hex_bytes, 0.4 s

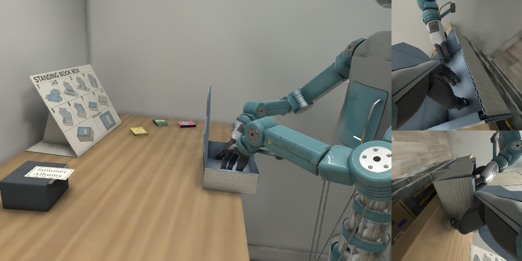R 130 420 990, -61 79 3, -14 -7 -99, 4, tips 16 44 120, 21 62 123, 5 64 123. L 143 420 822, -24 97 -2, 17 3 -99, 46, tips 15 -16 125, 21 -76 126, 4 -78 125. Base. Camera 439, 3 32 95, 100 -8 0

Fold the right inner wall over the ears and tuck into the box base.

7C17D17C176F814884FFF8028327ED7F97CA7F48007B97F08008008008008008008B27FF7FD7F38007EB7FA800800800800800800
